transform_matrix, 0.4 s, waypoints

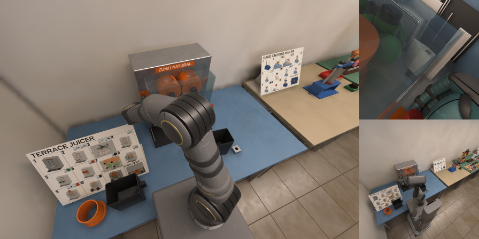R 584 106 299, 98 -21 5, 2 -14 -99, 15, tips 14 25 104, 18 52 105, 3 51 105. Base. Camera 11 132 786, 60 -23 -77, -36 -93 0
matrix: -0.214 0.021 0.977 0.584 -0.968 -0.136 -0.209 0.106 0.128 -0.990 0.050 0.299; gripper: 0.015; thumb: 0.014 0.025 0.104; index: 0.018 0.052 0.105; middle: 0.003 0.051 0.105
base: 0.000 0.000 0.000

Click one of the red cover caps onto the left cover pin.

matrix: -0.214 0.022 0.977 0.595 -0.968 -0.137 -0.209 0.106 0.129 -0.990 0.051 0.299; gripper: 0.000; thumb: 0.014 0.036 0.101; index: 0.018 0.046 0.103; middle: 0.004 0.045 0.103
